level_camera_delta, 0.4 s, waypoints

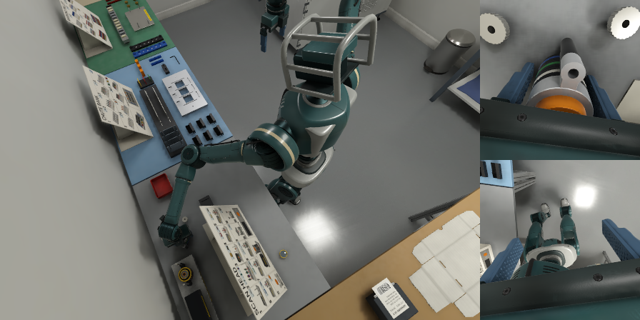R 103 652 854, 0 100 0, 65 0 76, 110. L -314 1130 157, 0 100 0, 88 0 47, 70. Base. Camera 2004, -4 90 44, 100 5 0

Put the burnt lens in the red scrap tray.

R500500500 L502402492500500500500 B500500500
